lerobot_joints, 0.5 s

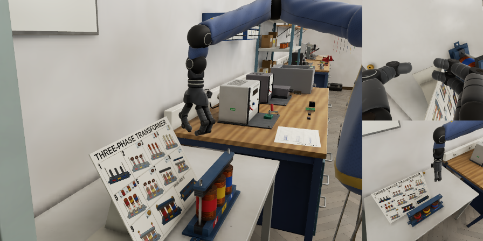R joints 106 30 -114 111 -70 8 6, 703 -102 183, -1 2 -100, -96 29 1, 43, tips 0 -34 159, 15 31 160, -15 31 160. Torso joints 794. Base. Camera 64 910 551, 55 -79 -26, -82 -57 1
{"j1.pos": 106.4, "j2.pos": 30.0, "j3.pos": -113.6, "j4.pos": 110.9, "j5.pos": -70.2, "j6.pos": 8.4, "j7.pos": 6.4, "grip.pos": 28, "thumb_x.pos": 0.0, "thumb_y.pos": -33.7, "thumb_z.pos": 159.3, "index_x.pos": 15.2, "index_y.pos": 31.5, "index_z.pos": 160.4, "middle_x.pos": -15.2, "middle_y.pos": 31.5, "middle_z.pos": 160.4, "t1.pos": 793.9, "forward.pos": 0.0, "left.pos": 0.0, "turn_left.pos": 0.0}

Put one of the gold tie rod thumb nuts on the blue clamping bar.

{"j1.pos": 104.4, "j2.pos": 31.3, "j3.pos": -116.0, "j4.pos": 96.9, "j5.pos": -69.9, "j6.pos": 9.8, "j7.pos": 4.4, "grip.pos": 28, "thumb_x.pos": 0.0, "thumb_y.pos": -34.5, "thumb_z.pos": 159.3, "index_x.pos": 15.2, "index_y.pos": 31.6, "index_z.pos": 160.3, "middle_x.pos": -15.2, "middle_y.pos": 31.6, "middle_z.pos": 160.3, "t1.pos": 794.2, "forward.pos": 0.0, "left.pos": 0.0, "turn_left.pos": 0.0}
